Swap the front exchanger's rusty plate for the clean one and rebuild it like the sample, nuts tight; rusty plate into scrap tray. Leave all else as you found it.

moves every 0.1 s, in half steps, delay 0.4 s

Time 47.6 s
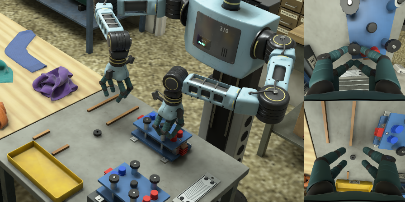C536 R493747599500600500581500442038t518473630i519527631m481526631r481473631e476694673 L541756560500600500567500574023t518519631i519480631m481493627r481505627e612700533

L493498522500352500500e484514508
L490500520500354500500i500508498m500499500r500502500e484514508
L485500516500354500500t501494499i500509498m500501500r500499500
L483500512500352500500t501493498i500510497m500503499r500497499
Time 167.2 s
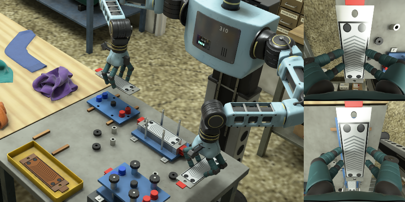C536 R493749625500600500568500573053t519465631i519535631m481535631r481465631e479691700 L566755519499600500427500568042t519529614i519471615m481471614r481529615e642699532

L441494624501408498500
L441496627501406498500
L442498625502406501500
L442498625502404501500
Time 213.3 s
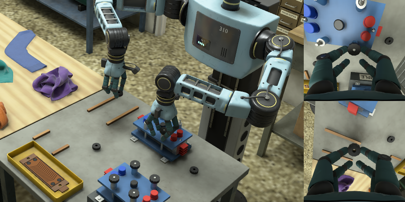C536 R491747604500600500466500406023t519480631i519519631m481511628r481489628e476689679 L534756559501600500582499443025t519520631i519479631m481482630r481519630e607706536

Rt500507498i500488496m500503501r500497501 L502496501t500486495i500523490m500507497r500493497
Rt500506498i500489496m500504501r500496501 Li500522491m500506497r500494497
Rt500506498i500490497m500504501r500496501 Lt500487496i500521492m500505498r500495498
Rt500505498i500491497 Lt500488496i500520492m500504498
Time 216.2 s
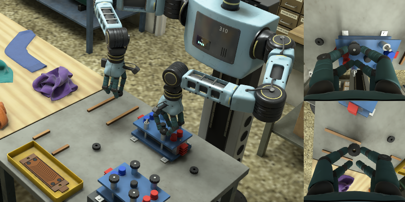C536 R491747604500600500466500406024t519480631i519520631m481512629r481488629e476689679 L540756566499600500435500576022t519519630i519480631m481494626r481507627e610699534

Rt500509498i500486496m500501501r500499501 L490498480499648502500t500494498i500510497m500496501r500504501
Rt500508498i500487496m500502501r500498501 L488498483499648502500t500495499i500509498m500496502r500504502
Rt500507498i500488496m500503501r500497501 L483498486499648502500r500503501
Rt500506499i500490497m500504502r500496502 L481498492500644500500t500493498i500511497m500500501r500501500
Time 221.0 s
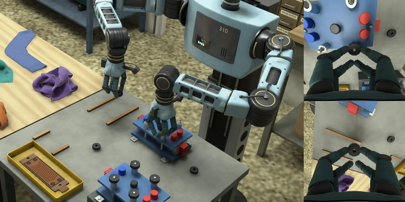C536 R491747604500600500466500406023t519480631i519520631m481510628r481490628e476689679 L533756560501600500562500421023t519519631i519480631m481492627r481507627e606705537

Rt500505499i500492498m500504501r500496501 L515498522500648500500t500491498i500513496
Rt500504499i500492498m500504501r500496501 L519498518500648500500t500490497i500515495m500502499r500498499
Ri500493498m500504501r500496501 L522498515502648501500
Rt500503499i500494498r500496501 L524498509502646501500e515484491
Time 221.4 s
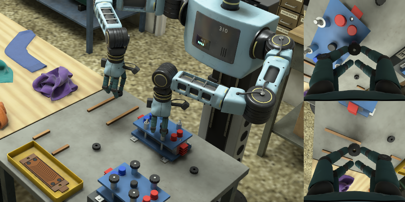C536 R491747604500600500466500406023t519480631i519520631m481509628r481491628e476689679 L532756564501600500481500402023t519519631i519480631m481491627r481508627e604704537

Rt500504499i500493498r500498501 L526498503500646500500t499491497i500514495m500500501r500500501
Rt500506498i500491497m500498499r500501499 L527498498500646500500
Rt500507497i500488496m500495498r500505498 L525498494500648500500t500492498i500513496m500499501r500501501
Rt500508497i500487496r500506498 L523498490500648500500i500512496m500498500r500502500
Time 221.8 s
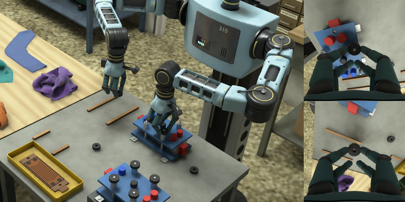C536 R491747604500600500466500406024t519480631i519520632m481512629r481487629e476689679 L534756567500600499417500444023t519519631i519480631m481491627r481508627e605702536

Ri500486495m500495498r500506498 L520498485500648500500t500493498i500511497m500497501r500503501
Rt500510497i500483494m500494498r500506498 L515498481500648500500t500494498i500509497m500496501r500504501
L510498477500648500500
Ri500484494m500497499r500502499 L506498477500646500500
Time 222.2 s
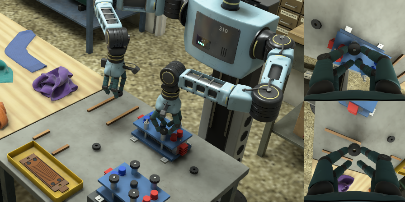C536 R491747604500600500466500406024t519480631i519520632m481513629r481486629e476689679 L539756567500600500408500540023t518519631i519480631m481492627r481508627e608700535

Rt500508498i500486495m500500501r500500501 L500498477500646500500t500492497i500512496m500502499r500498499
Ri500487496m500502501r500498501 L496500479499646502500t500490497i500515495m500505498r500495498
Rt500507498i500488496m500503501 L490500480499648502500t500490496i500516494m500506497
Rt500506499i500489497m500503501r500497501 L485498483500648500500t500490496m500505498r500495498
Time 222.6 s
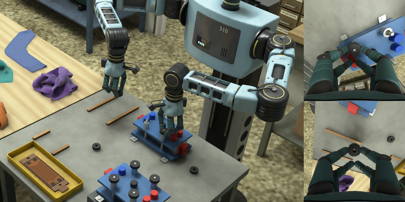C536 R491747604500600500466500406023t519481631i519520631m481507627r481492627e476689679 L541756564500600500474500596024t519520631i519480631m481488628r481511628e612698533

Rt500505499i500491497m500504501r500496501 L481498488500648500500m500502499r500498499e485486503
Rr500496501 L481498492500644500500t500490497
Ri500492498m500503501 L482498496500626500500t500489497i500516494m500501500r500498499
L487498500500598500500t500491498i500513496
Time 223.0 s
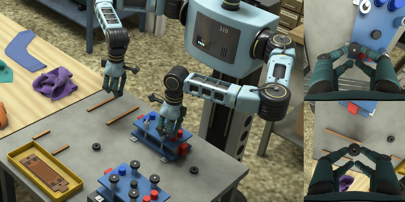C536 R491747604500600500466500406023t519480631i519520631m481508628r481491628e476689679 L541756560500600500558500581023t519519631i519480631m481491627r481508627e612697533

Rt500507498i500490497m500499500r500501500 L496498502500542500500t500497499i500504499r500499500
Ri500489497 L504498501500486500500t500501500i500499500m500499500r500501500
Rr500502499 L513498503500432500500t500503500i500497500m500497500r500504501
Rr500501500 L519498505500398500500t500505500i500495500m500495501r500505501
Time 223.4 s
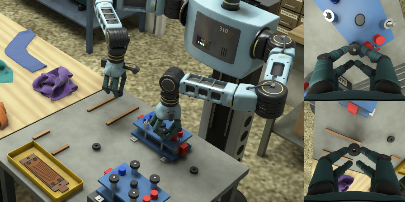C536 R491747604500600500466500406024t519480631i519520631m481512629r481488629e476689679 L537756558501600500600499509023t519519631i519481631m481493626r481507626e610695534

Rt500506498i500490497 L521500506499380502500m500496500
Ri500491497m500501500r500499500 L521500509499374502500t500502500i500498500m500494501r500506501
Rt500505499m500502501r500498501 L519500512500374500500m500491502r500510502
Ri500492498r500497501 L515498517502374501500m500490503r500511503
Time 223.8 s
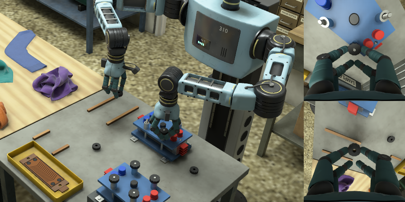C536 R491747604500600500466500406024t519480631i519520632m481511629r481488629e476689679 L537756558501600500600499504027t519521631i519479631m481492627r481508627e609695534

Ri500491497m500501500r500499500 L511498519500374500500m500491503r500509503
L510498520500376500500t500495500i500505500m500500503r500500502
Rm500501500r500499500 L506500518500394500500m500501502r500498501
Ri500492498 L504500514500422500500t500495500i500505500m500503501r500496501
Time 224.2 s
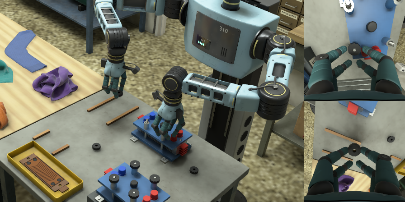C536 R491747604500600500466500406024t519480631i519520632m481511629r481488629e476689679 L540756559500600500571500570033t519525631i519475631m481485627r481514628e612696533

Rr500500501 L503500505500472500500t500497499i500505499m500504499r500496499
Rt500506498i500491497m500499500r500501500 L502500497500522500500t500489496i500518493m500518493r500483493
Ri500490497 L500500490500570500500t500481492i500530486m500529486r500472486
Ri500491497 L498498483500602500500t500480492i500531485m500526486r500474486
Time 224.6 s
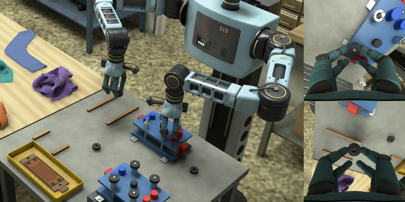C536 R491747604500600500466500406024t519480631i519520631m481512629r481487629e476689679 L542756562500600500505500600027t519522631i519478631m481480631r481520631e612698533

Rt500505499 L495498483500620500500i500529486m500515492r500485492e498486499
L492498484500626500500t500484494i500526489m500511495r500489495
Rm500501500r500499500 L488498486500628500500t500485495i500523490m500508496r500492496
Ri500492497 L486498489500628500500t499487496i500521492m500507497r500493497
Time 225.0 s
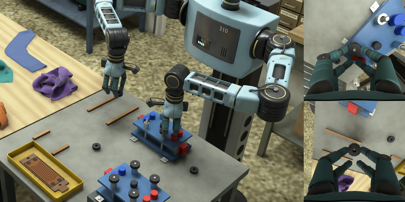C536 R491747604500600500466500406024t519480631i519520632m481513629r481487629e476689679 L542756563500600500501500600023t519519630i519480631m481489628r481511628e612698533

Rt500505499i500493498m500502501 L483498492502628501500t499488497i500519493m500505498r500495498
Rr500499500 L482498496502624501500t499489497i500517494m500504499r500497499
Rt500505498i500492498m500501500 L486498499500606500500t500490497i500516494m500502499r500498499
L489498501499582502500t500493498i500511497m500501500r500499500
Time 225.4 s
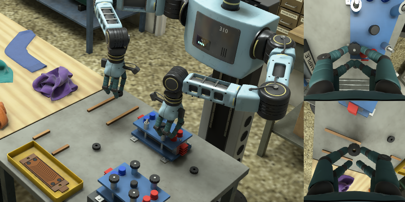C536 R491747604500600500466500406024t519480631i519520631m481512629r481487629e476689679 L540756559500600500573500569022t519519630i519481631m481494627r481506626e612696533

L494498501499548502500t500498500i500504499m500501500r500499500
Rt500506498i500490497m500498499r500502499 L499496502500522500500t500501500i500499500m500499500r500501500
Rt500509498i500485495m500493498r500507498 Lt500503500i500497500m500497500r500503500
Rt500511497i500482494m500491497r500509497 L502498501500502500500t500505500i500495500m500495500r500505500
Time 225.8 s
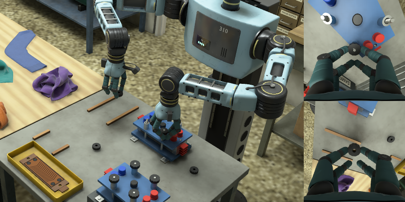C536 R491747604500600500466500406024t519480632i519520631m481514630r481486629e476689679 L537756558500600501600499510023t518519631i519481631m481494627r481506627e609696534

Rm500492497r500508497 Lt500508500i500492500m500486502r500514502
Rt500509497i500485495m500497499r500502499 Lt500505500i500495500m500485503r500515503
Rt500507498i500488496m500503501r500497501 Lt500502500m500486503r500513503
Rt500505499i500491497m500505502r500495502 Lr500509502
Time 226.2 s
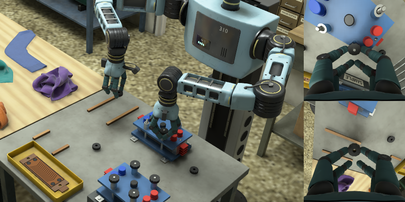C536 R491747604500600500466500406024t519480631i519520631m481512629r481488629e476689679 L536756558501600500598499481027t519521631i519478631m481492628r481508627e608695534

Rt500504499i500492498m500506502r500494502 Lm500495501
Rt500504499i500493498m500506502r500494502
Rt500503499i500494499m500505502r500495502 L503500500m500498500
Ri500494498
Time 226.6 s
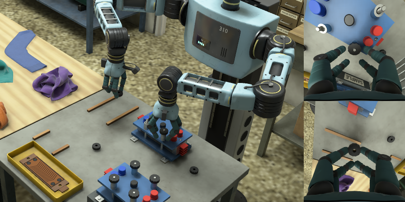C536 R491747604500600500466500406023t519481631i519520631m481507627r481492627e476689679 L536756558500600500598500480039t519528631i519473631m481479630r481521630e608695534

Rt500505499i500492498m500500499r500501500
Rt500506498i500491497m500498499 Lr500501500
Ri500490497m500497499r500503499
hold
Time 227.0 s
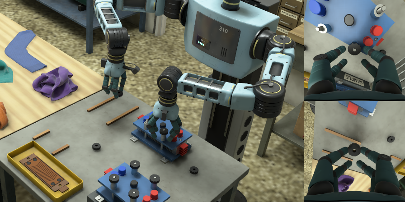C536 R491747604500600500466500406024t519480631i519520632m481513629r481487629e476689679 L536756558500600500598500481038t519527631i519473631m481474631r481526631e608695534

R512498497500494500500 L503490502
R530498491500484500500 L503474502
R558498482502468501500 L514464496500478500500
R589498471502450501500 L534466483500438500500
